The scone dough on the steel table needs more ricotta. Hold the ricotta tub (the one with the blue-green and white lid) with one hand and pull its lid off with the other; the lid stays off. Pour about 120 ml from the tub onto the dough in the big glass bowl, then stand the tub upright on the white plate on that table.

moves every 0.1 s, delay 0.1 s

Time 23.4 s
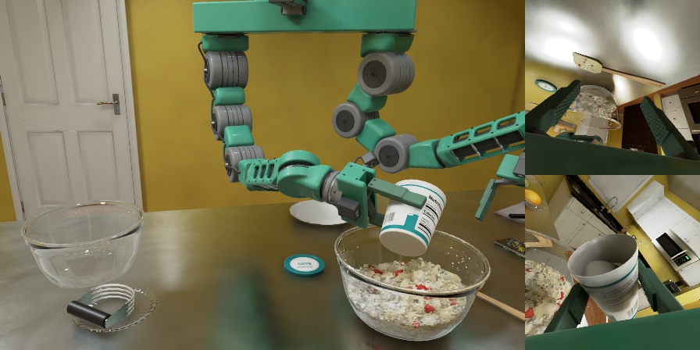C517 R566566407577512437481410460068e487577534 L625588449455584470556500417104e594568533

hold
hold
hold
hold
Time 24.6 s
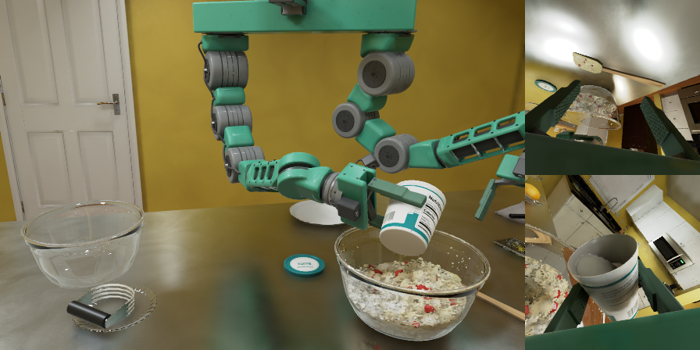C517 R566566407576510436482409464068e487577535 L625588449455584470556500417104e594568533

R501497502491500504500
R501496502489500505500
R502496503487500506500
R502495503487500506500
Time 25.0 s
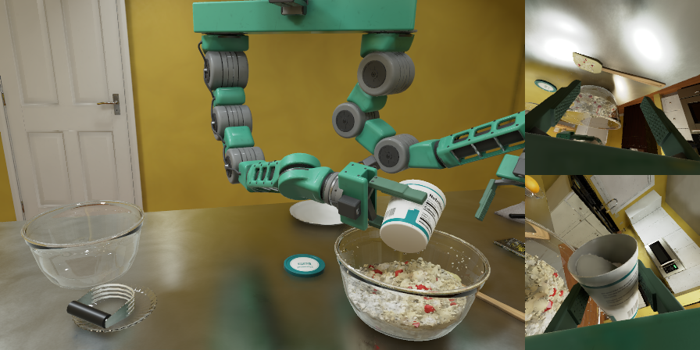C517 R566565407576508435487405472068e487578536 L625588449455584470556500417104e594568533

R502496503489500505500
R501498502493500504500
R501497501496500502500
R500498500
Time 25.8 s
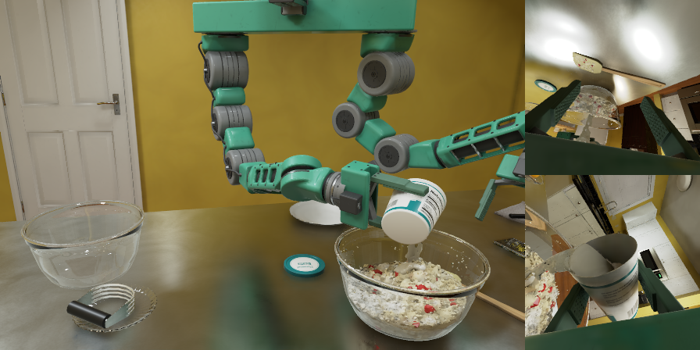C517 R567563408576504435494401488068e487579537 L625588449455584470556500417104e594568533

hold
hold
hold
hold
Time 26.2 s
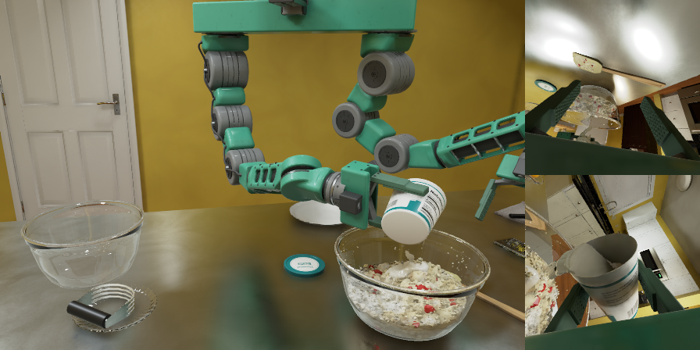C517 R567563408576504435494401488068e487579537 L625588449455584470556500417104e594568533

hold
hold
hold
hold
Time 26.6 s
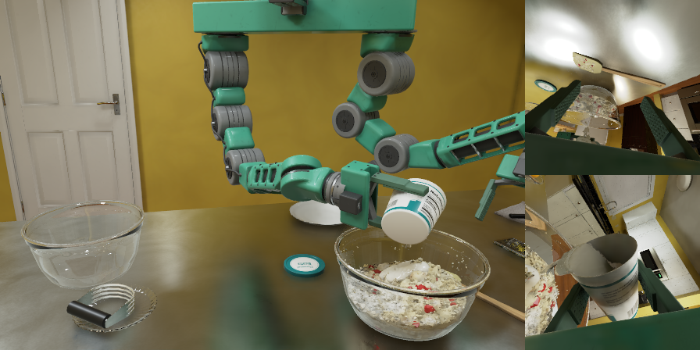C517 R567563408576504435494401488068e487579537 L625588449455584470556500417104e594568533

hold
hold
hold
hold
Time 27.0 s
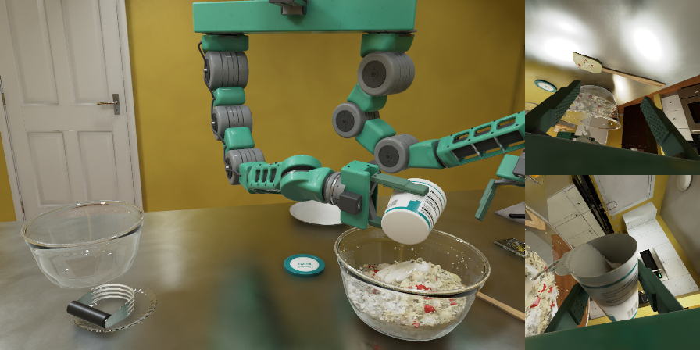C517 R567563408576504435494401488068e487579537 L625588449455584470556500417104e594568533

hold
hold
hold
hold
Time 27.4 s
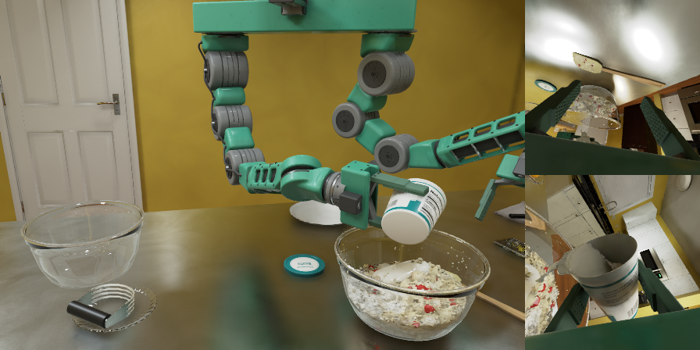C517 R567563408576504435494401488068e487579537 L625588449455584470556500417104e594568533

hold
hold
hold
hold
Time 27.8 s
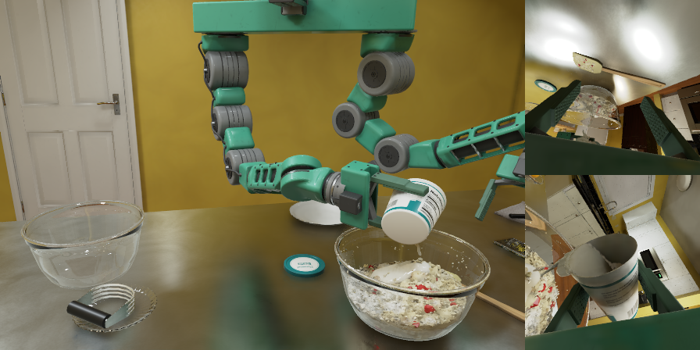C517 R567563408576504435494401488068e487579537 L625588449455584470556500417104e594568533

hold
hold
hold
hold
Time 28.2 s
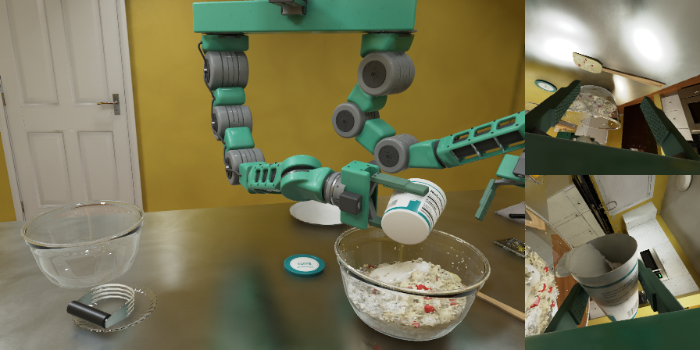C517 R567563408576504435494401488068e487579537 L625588449455584470556500417104e594568533

hold
hold
hold
hold
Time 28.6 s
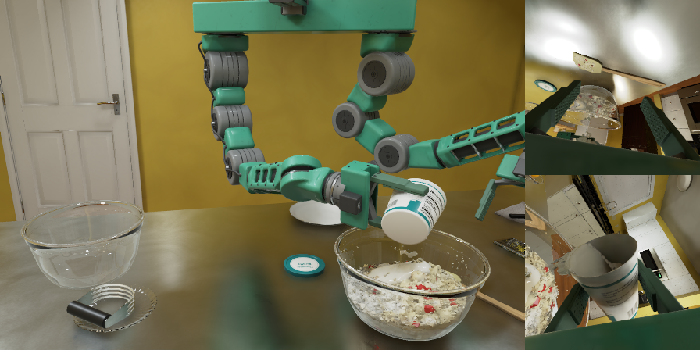C517 R567563408576504435494401488068e487579537 L625588449455584470556500417104e594568533

hold
hold
hold
hold
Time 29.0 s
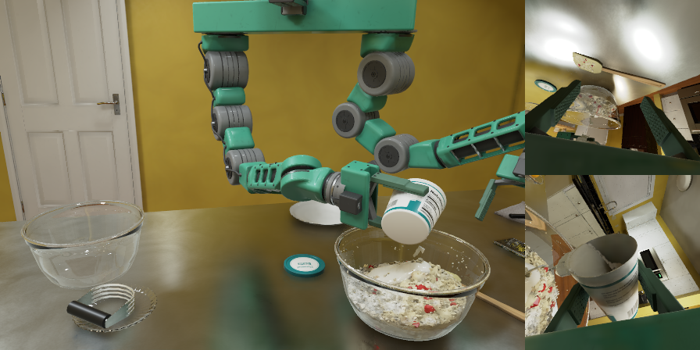C517 R567563408576504435494401488068e487579537 L625588449455584470556500417104e594568533

hold
hold
hold
hold
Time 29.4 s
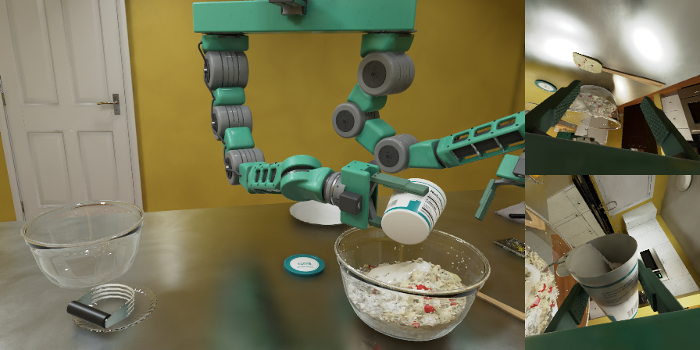C517 R567563408576504435494401488068e487579537 L625588449455584470556500417104e594568533

hold
hold
hold
hold
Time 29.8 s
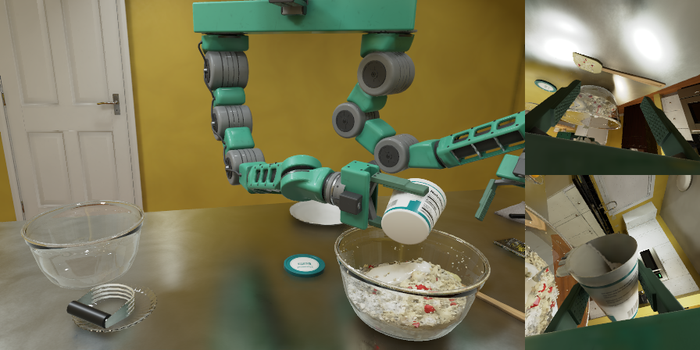C517 R567563408576504435494401488068e487579537 L625588449455584470556500417104e594568533

hold
hold
hold
hold
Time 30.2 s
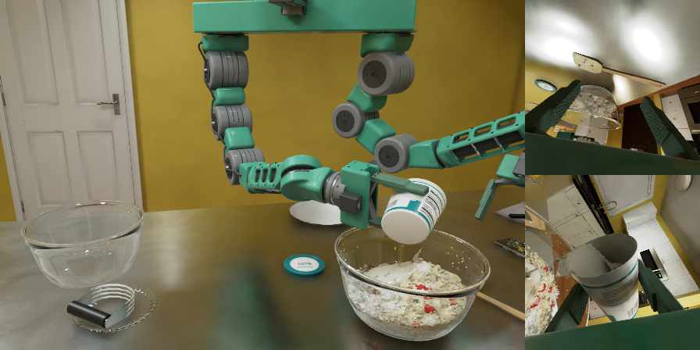C517 R567563408576504435494401488068e487579537 L625588449455584470556500417104e594568533

hold
hold
hold
hold
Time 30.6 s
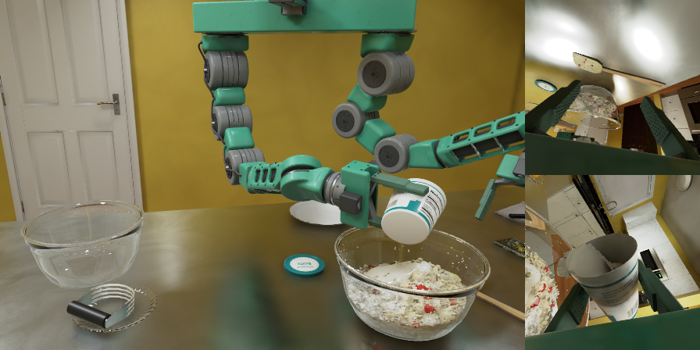C517 R567563408576504435494401488068e487579537 L625588449455584470556500417104e594568533

hold
hold
hold
hold
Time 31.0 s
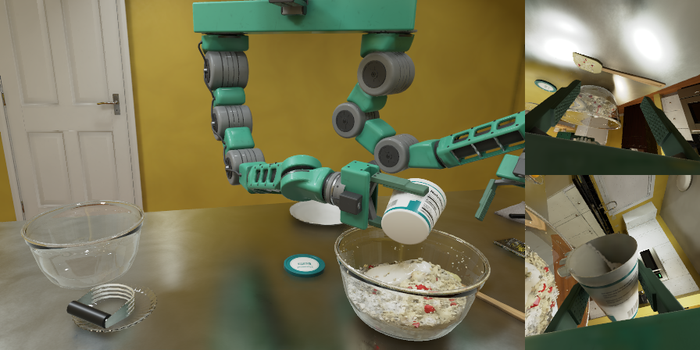C517 R567563408576504435494401488068e487579537 L625588449455584470556500417104e594568533

hold
hold
hold
hold
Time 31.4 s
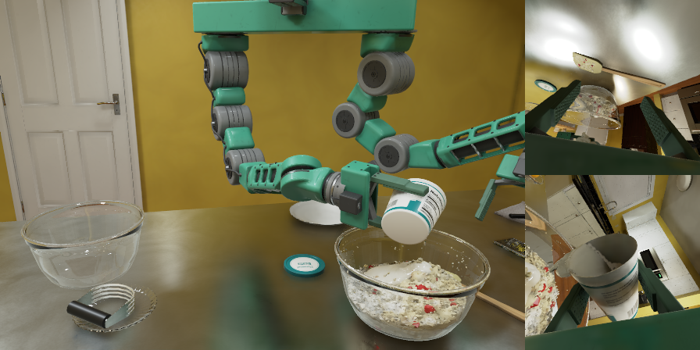C517 R567563408576504435494401488068e487579537 L625588449455584470556500417104e594568533

hold
hold
hold
hold
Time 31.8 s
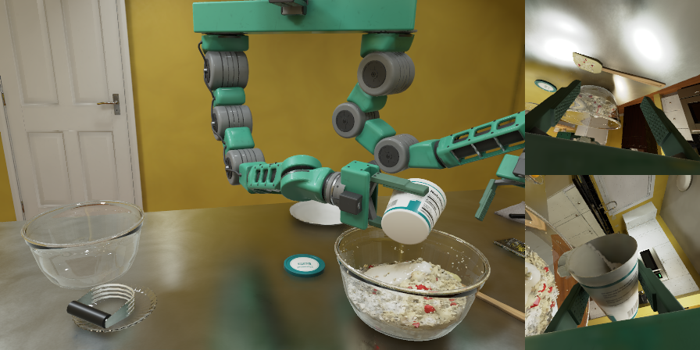C517 R567563408576504435494401488068e487579537 L625588449455584470556500417104e594568533

hold
hold
hold
hold
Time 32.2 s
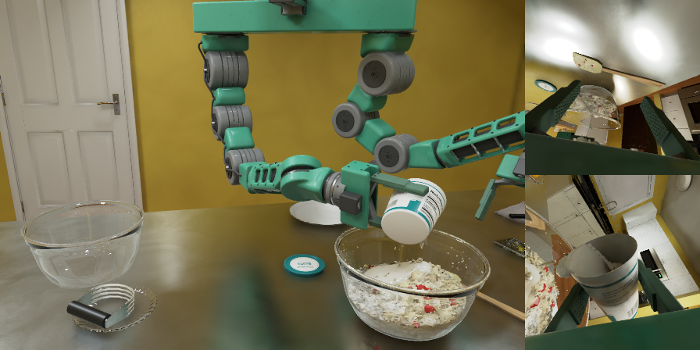C517 R567563408576504435494401488068e487579537 L625588449455584470556500417104e594568533

hold
hold
hold
hold
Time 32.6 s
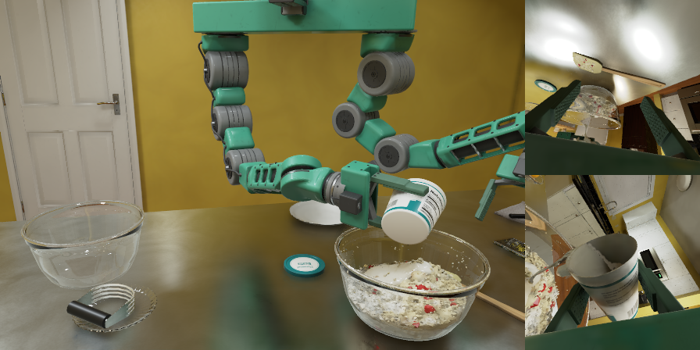C517 R567563408576504435494401488068e487579537 L625588449455584470556500417104e594568533

hold
hold
hold
hold
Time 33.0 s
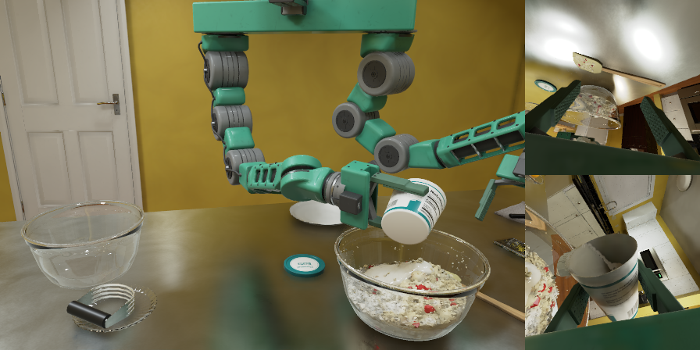C517 R567563408576504435494401488068e487579537 L625588449455584470556500417104e594568533

hold
hold
hold
hold
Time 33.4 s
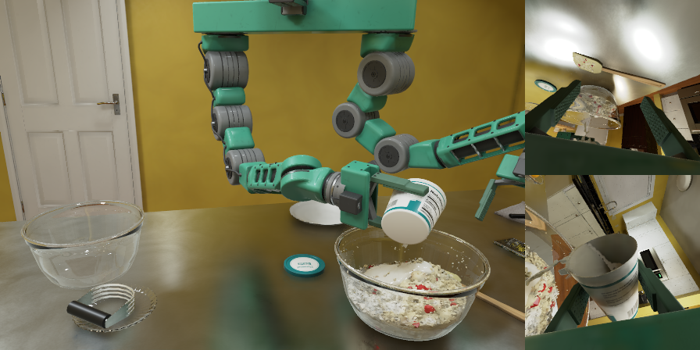C517 R567563408576504435494401488068e487579537 L625588449455584470556500417104e594568533

hold
hold
hold
hold
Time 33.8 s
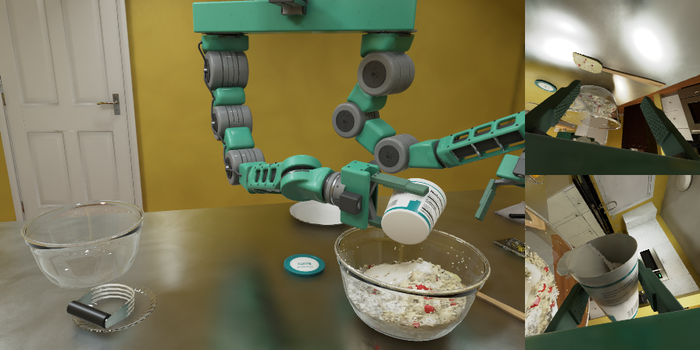C517 R567563408576504435494401488068e487579537 L625588449455584470556500417104e594568533

hold
hold
hold
hold
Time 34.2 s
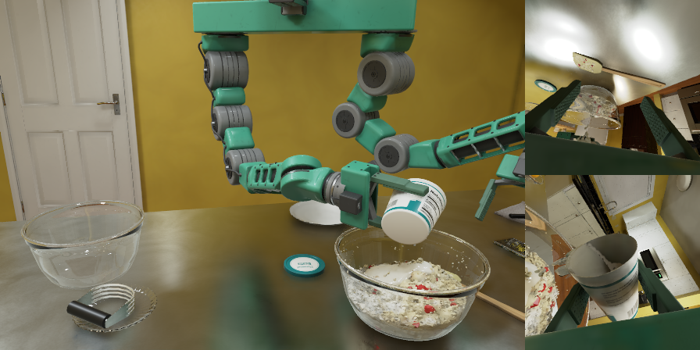C517 R567563408576504435494401488068e487579537 L625588449455584470556500417104e594568533

hold
hold
hold
hold
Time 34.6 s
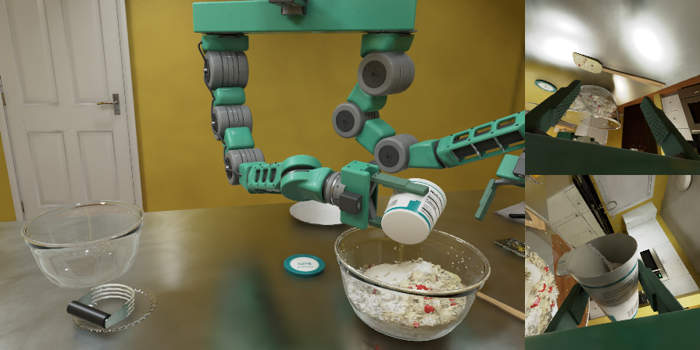C517 R567563408576504435494401488068e487579537 L625588449455584470556500417104e594568533

hold
hold
R500499500499500501500
R501498501497500501500
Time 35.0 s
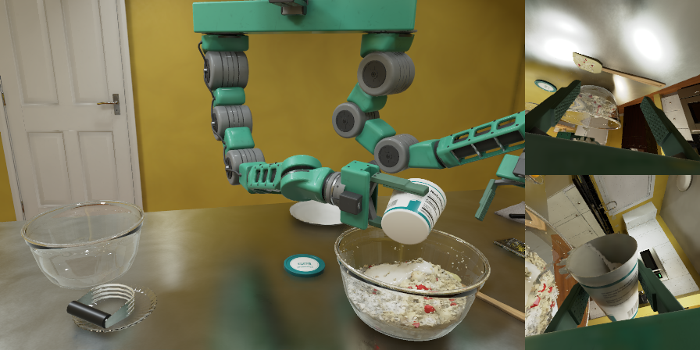C517 R567563408576504435494401488068e487579537 L625588449455584470556500417104e594568533

R501498502495500502500
R501498502494500503500
R501498502494500503500
R501498501495500502500
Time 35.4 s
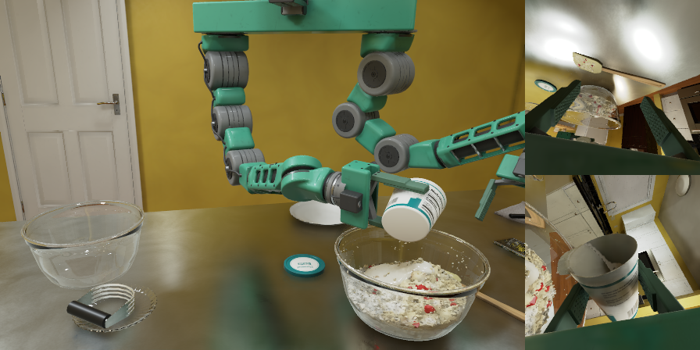C517 R567563409575502434496400493068e487580538 L625588449455584470556500417104e594568533

R501499501
hold
hold
hold
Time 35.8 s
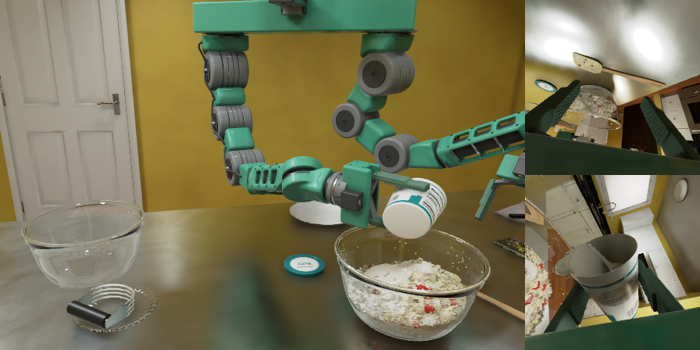C517 R568562409575501434498400497068e487580538 L625588449455584470556500417104e594568533

hold
hold
hold
hold
